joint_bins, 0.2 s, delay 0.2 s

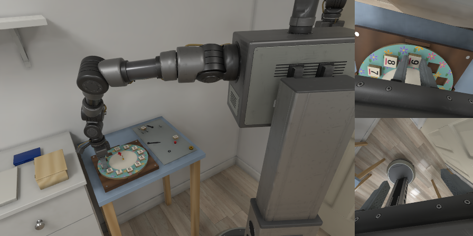R joints -31 139 43 113 -72 37 150, 453 -358 487, 0 0 -100, 0 -100 0, 110. L joints 50 90 -111 78 -30 11 23, 187 735 47, 0 0 -100, 87 49 0, 25. Torso joints 914. Camera -621 376 755, 86 -1 -50, -3 -100 -4

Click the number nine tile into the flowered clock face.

128 129 129 128 128 128 129 255 126 125 127 124 131 130 129 0 128
